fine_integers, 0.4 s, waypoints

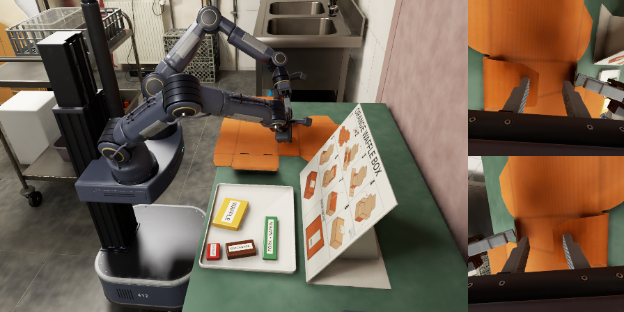R 598 9 62, 25 67 -70, 1 -72 -69, 48. L 599 132 63, 24 -67 -70, 0 -72 69, 47. Base. Camera 546 -1113 744, -11 81 -57, 99 11 -4
59802,946,6212,-23643,1139,-3021,4804,59924,13190,6256,23618,1107,2843,4750,0,0,0

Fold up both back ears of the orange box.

59829,1511,4357,-23629,1155,-3010,4803,59907,12612,4385,23608,1115,2832,4759,2,14,1
